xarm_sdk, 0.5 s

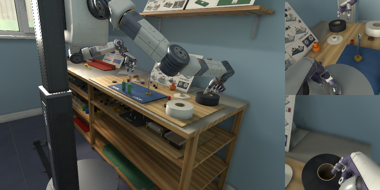R 626 -408 895, -1 51 -86, 100 0 0, 36, tips 15 12 124, 15 81 125, 6 44 74, -10 40 66, -21 40 59. L 433 116 941, -31 -33 -89, -71 70 -1, 8, tips 15 -31 123, 16 -63 124, 6 -45 63, -10 -42 56, -22 -42 51. Base. Camera -333 -915 1208, 62 71 -33, 77 -64 5
right.set_servo_cartesian([625.8, -407.9, 894.9, -179.7, -30.8, 90.1])
right.set_gripper_position(319)
right.move_thumb(15.5, 11.6, 124.4)
right.move_index(15.3, 81.5, 125.1)
right.move_middle(6.5, 44.0, 73.7)
right.move_ring(-10.2, 40.4, 65.6)
right.move_little(-21.2, 39.5, 59.1)
left.set_servo_cartesian([433.2, 116.3, 941.5, -179.2, -27.0, -135.1])
left.set_gripper_position(71)
left.move_thumb(15.3, -31.0, 123.2)
left.move_index(15.6, -63.2, 124.3)
left.move_middle(6.5, -44.9, 63.1)
left.move_ring(-9.9, -42.2, 56.0)
left.move_little(-22.0, -41.7, 50.6)
base.move(0.0, 0.0, 0.0)

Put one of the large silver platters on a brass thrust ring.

right.set_servo_cartesian([625.7, -407.9, 895.0, -179.7, -30.8, 90.1])
right.move_thumb(15.6, 12.4, 124.5)
right.move_index(15.3, 81.3, 125.2)
right.move_middle(5.8, 43.9, 73.4)
right.move_ring(-10.3, 40.3, 65.1)
right.move_little(-20.9, 39.6, 59.2)
left.set_servo_cartesian([433.2, 116.3, 856.2, -179.3, -27.1, -135.1])
left.set_gripper_position(0)
left.move_thumb(18.2, -47.8, 117.4)
left.move_index(17.9, -46.0, 118.3)
left.move_middle(6.5, -45.0, 63.1)
left.move_ring(-10.0, -42.4, 55.9)
left.move_little(-21.2, -40.8, 51.3)
base.move(-0.1, 0.0, 0.0)
